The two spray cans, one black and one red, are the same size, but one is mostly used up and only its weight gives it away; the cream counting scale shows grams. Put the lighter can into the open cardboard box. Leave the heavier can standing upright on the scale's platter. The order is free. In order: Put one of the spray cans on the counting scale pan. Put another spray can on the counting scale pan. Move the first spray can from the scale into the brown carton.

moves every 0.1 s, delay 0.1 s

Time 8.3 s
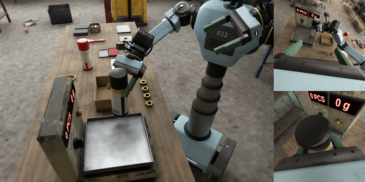C540 R481616378457561433416500554066e496625476 L556571395414551505496484599110e630607364

R519510451500496500500e511482470
R518514454e511482474
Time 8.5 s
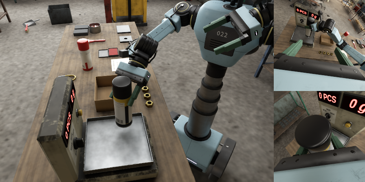C540 R485617367459561432414499551066e498621469 L556571395414551505496484599110e630607364

R515521463499498500500e510488480
R510525474e508495488
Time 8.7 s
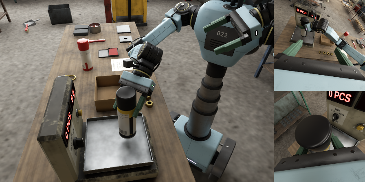C540 R488621357460561431413499550066e500617462 L556571395414551505496484599110e630607364

R505525487e504501496
R502519495
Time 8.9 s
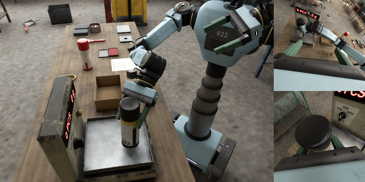C540 R491626351461560431413499549066e502615459 L556571395414551505496484599110e630607364

R500513500
R500508500
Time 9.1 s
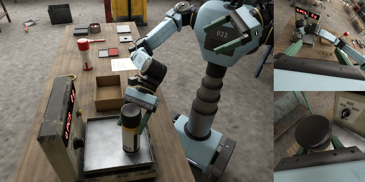C540 R491631350461560430413499548066e502616459 L556571395414551505496484599110e630607364

hold
R500501500500500500532
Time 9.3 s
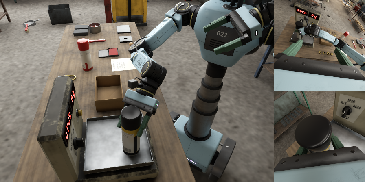C540 R491633350461560430412500548066e503617460 L556571395414551505496484599110e630607364

hold
hold
